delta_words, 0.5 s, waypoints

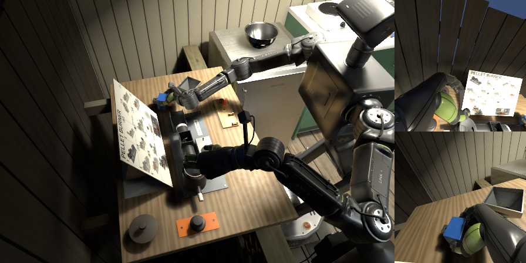R -174 923 976, -76 64 13, 18 2 98, 50, tips 15 14 124, 21 79 125, 4 80 125, -13 79 121, -27 78 109. L -1 631 445, -38 64 67, 87 0 49, 46, tips 15 -16 124, 23 -77 126, 6 -78 125, -10 -40 66, -22 -39 60. Base. Camera 970, 0 77 64, 100 0 0

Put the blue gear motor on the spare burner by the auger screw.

R left 1 up 18 near 2 ccw 3 close 15t501523496i500487498m500492498r500496500l500497500 L away 1 open 1t500500500m500499500r500500499l500500499 B500500500
